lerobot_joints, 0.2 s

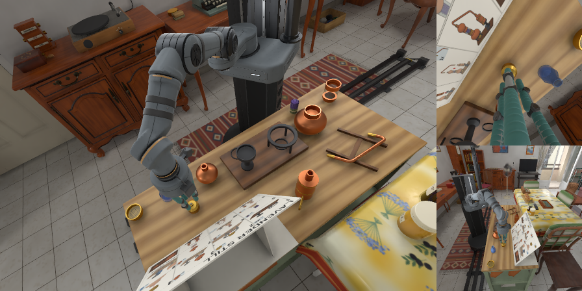R joints 0 -11 58 63 -19 69 -59, 684 98 67, -1 0 -100, 78 -63 -1, 28. Torso joints 693. Base. Camera 828 414 722, -46 -41 -79, -49 86 -16
{"j1.pos": -0.3, "j2.pos": -11.1, "j3.pos": 57.9, "j4.pos": 63.5, "j5.pos": -18.7, "j6.pos": 69.2, "j7.pos": -58.7, "grip.pos": 22, "t1.pos": 692.8, "forward.pos": 0.0, "left.pos": 0.0, "turn_left.pos": 0.0}

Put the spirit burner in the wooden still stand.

{"j1.pos": -0.1, "j2.pos": -11.2, "j3.pos": 59.9, "j4.pos": 64.2, "j5.pos": -17.5, "j6.pos": 65.7, "j7.pos": -57.7, "grip.pos": 22, "t1.pos": 692.8, "forward.pos": 0.0, "left.pos": 0.0, "turn_left.pos": 0.0}
